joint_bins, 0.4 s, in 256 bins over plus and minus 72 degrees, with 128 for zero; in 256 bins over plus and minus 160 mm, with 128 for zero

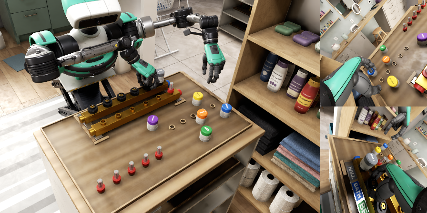R joints 130 19 -91 120 78 -68 68, 398 117 941, 1 0 -100, 77 64 0, 34, tips 15 24 124, 24 73 125, 6 73 125, -10 41 64, -22 40 58. L joints 137 70 -97 98 97 -73 11, 575 306 1023, 0 -1 -100, -94 33 0, 47, tips 15 -16 124, 24 -78 125, 6 -78 125, -10 -40 66, -21 -39 59. Torso joints 130. Base. Camera 1216 -487 1707, -57 49 -66, 60 80 6

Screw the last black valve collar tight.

139 103 124 114 137 93 195 47 128 131 127 128 125 128 127 124 127 128 128 125 129 129 126 127 128 128 128 128 129 128 126 128 128 128 128 128 128 128 128 128 128 128 128 128 128 128 129 128 128 128
